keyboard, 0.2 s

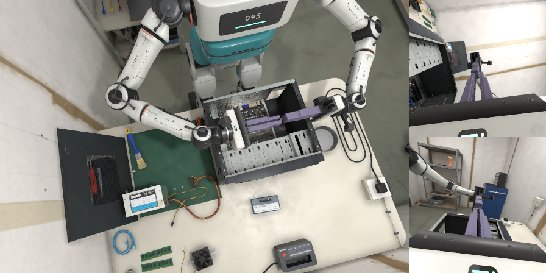R 232 764 229, 96 14 25, 25 0 -97, 5. L 269 761 239, -96 -14 -25, 13 -99 3, 12. Base. Camera 1802, -1 97 22, 100 1 0

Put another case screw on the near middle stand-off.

R> a3 r1 x1 L> d18 f3 w5
